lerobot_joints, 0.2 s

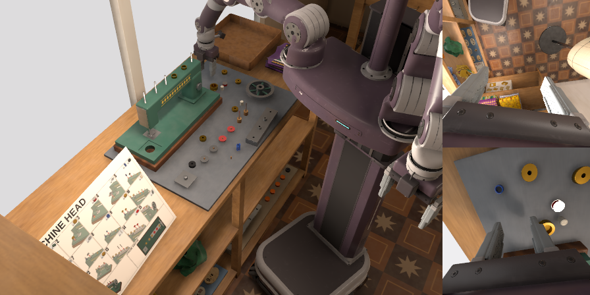R joints 88 83 7 58 -1 32 -106, 72 -683 62, -1 -1 -100, -30 95 -1, 48. L joints 36 -5 21 116 0 48 -36, 293 358 432, 0 0 -100, 0 100 0, 94. Torso joints 938. Base. Camera 946 574 1230, -41 -54 -73, -79 61 -1
{"right_j1.pos": 88.4, "right_j2.pos": 83.2, "right_j3.pos": 6.6, "right_j4.pos": 57.8, "right_j5.pos": -0.6, "right_j6.pos": 31.9, "right_j7.pos": -105.7, "right_grip.pos": 51, "left_j1.pos": 36.3, "left_j2.pos": -4.6, "left_j3.pos": 21.3, "left_j4.pos": 115.7, "left_j5.pos": 0.0, "left_j6.pos": 47.7, "left_j7.pos": -36.4, "left_grip.pos": 100, "t1.pos": 938.2, "forward.pos": 0.0, "left.pos": 0.0, "turn_left.pos": 0.0}

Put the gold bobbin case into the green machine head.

{"right_j1.pos": 88.0, "right_j2.pos": 78.7, "right_j3.pos": 10.1, "right_j4.pos": 64.1, "right_j5.pos": -0.4, "right_j6.pos": 26.6, "right_j7.pos": -100.1, "right_grip.pos": 51, "left_j1.pos": 36.4, "left_j2.pos": -4.6, "left_j3.pos": 21.3, "left_j4.pos": 115.7, "left_j5.pos": 0.1, "left_j6.pos": 47.7, "left_j7.pos": -36.4, "left_grip.pos": 100, "t1.pos": 938.2, "forward.pos": 0.0, "left.pos": 0.0, "turn_left.pos": 0.0}
